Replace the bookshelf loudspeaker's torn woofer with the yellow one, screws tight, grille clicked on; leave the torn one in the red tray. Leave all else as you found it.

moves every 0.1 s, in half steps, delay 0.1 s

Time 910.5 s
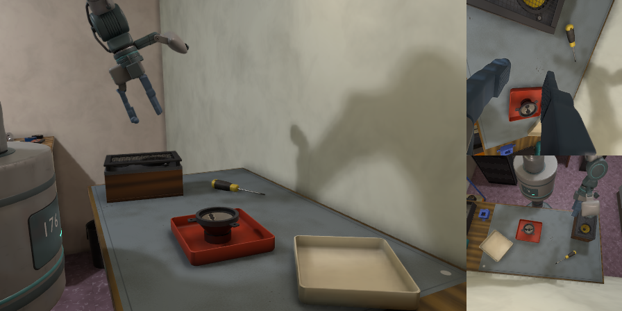C511 R447520505539591511588459526050e400392438

hold
hold
hold
hold
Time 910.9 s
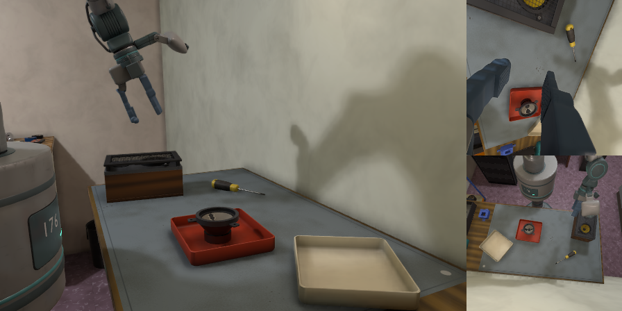C511 R447520505539591511588459525050e400392438

hold
hold
hold
hold
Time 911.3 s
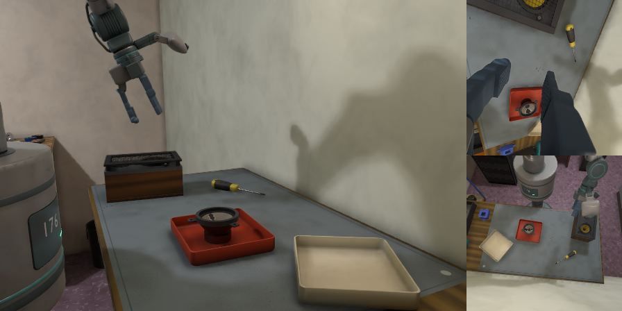C511 R447520505539591511588459525050e400392438

done
